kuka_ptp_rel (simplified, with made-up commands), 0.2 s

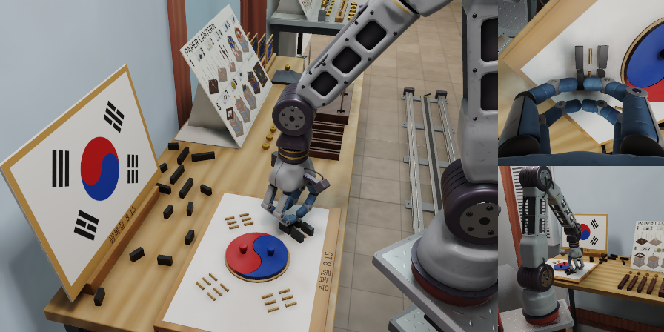R joints 45 7 137 0 36 -57, 563 -241 31, 0 0 -100, 98 22 0, 7, tips 18 -12 131, 18 11 131, -18 8 130, -18 -8 130. Torso joints 248. Base. Camera 1004 362 666, -41 -72 -57, -87 49 0

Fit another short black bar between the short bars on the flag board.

GRIP(16.0)
SET_thumb({thumb_x 0.0, thumb_y -2.0, thumb_z -0.1})
SET_index({index_x 0.0, index_y 1.9, index_z -0.1})
SET_middle({middle_x 0.0, middle_y 5.0, middle_z -0.1})
SET_ring({ring_x 0.0, ring_y -5.0, ring_z -0.1})
